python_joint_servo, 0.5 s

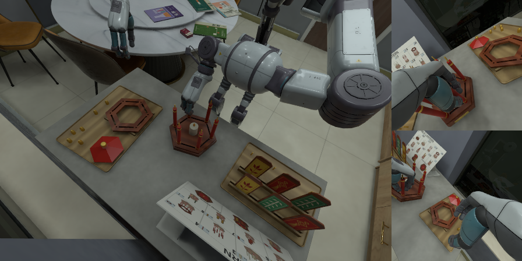R joints 135 86 -120 128 75 -50 22, 566 -358 250, 0 0 -100, 91 42 0, 56, tips 21 20 153, 33 96 154, 9 96 154. L joints 100 25 -105 124 37 -95 114, 549 -44 98, 0 1 -100, -98 -18 0, 7, tips 22 -41 153, 34 -68 154, 9 -68 154. Torso joints 498. Base. Camera 970 216 704, -48 -24 -85, -57 81 9
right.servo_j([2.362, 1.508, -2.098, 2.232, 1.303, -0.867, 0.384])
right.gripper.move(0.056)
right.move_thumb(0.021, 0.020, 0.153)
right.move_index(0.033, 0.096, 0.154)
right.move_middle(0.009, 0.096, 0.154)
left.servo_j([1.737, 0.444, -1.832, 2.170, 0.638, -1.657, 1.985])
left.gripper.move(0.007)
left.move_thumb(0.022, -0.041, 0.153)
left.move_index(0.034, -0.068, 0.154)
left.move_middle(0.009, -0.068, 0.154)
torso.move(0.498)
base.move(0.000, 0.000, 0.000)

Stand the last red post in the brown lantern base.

right.servo_j([2.271, 1.327, -2.173, 2.249, 0.904, -0.884, 1.002])
right.gripper.move(0.058)
right.move_index(0.033, 0.097, 0.154)
right.move_middle(0.009, 0.097, 0.154)
left.servo_j([1.742, 0.446, -1.827, 2.175, 0.643, -1.661, 1.983])
left.gripper.move(0.012)
left.move_thumb(0.022, -0.036, 0.154)
left.move_index(0.034, -0.073, 0.155)
left.move_middle(0.009, -0.072, 0.154)
